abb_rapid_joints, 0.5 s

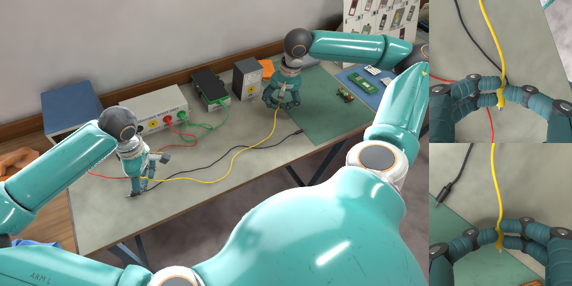R joints 103 95 -61 121 105 -91 12, 432 -299 913, 0 2 -100, 77 64 1, 2, tips 0 -11 129, 12 7 130, -12 9 130. L joints 108 75 -60 125 104 -95 38, 411 177 913, -2 -2 -100, -78 62 0, 2, tips 0 11 128, 12 -7 129, -12 -9 130. Torso joints 365. Base. Camera 48 191 1531, 49 -31 -82, -53 -85 0
T_ROB_R: MoveAbsJ [102.8,94.8,-61.4,120.9,105.1,-91.4,12.5], vmax, fine, tool0;
T_ROB_R: g_MoveTo 1.8;
T_ROB_R: Set_thumb [0.0,-11.2,128.7];
T_ROB_R: Set_index [11.5,6.7,129.7];
T_ROB_R: Set_middle [-11.5,8.5,130.2];
T_ROB_L: MoveAbsJ [108.3,75.2,-60.2,125.1,104.2,-95.4,38.0], vmax, fine, tool0;
T_ROB_L: g_MoveTo 1.9;
T_ROB_L: Set_thumb [0.0,10.9,128.3];
T_ROB_L: Set_index [11.5,-7.1,129.4];
T_ROB_L: Set_middle [-11.5,-9.2,129.6];
Set_torso [365.2];
Set_base [0.0,0.0,0.0];

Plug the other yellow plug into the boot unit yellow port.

T_ROB_R: MoveAbsJ [104.3,83.0,-63.3,107.5,100.4,-93.8,-20.2], vmax, fine, tool0;
T_ROB_R: g_MoveTo 0.0;
T_ROB_R: Set_thumb [0.0,6.6,116.2];
T_ROB_R: Set_index [11.5,-7.5,120.9];
T_ROB_R: Set_middle [-11.5,-7.1,120.9];
T_ROB_L: MoveAbsJ [111.7,57.4,-63.4,102.5,97.8,-98.5,0.8], vmax, fine, tool0;
T_ROB_L: g_MoveTo 0.0;
T_ROB_L: Set_thumb [0.0,-6.1,115.9];
T_ROB_L: Set_index [11.5,7.3,120.6];
T_ROB_L: Set_middle [-11.5,5.6,120.5];
Set_base [0.1,0.0,0.0];
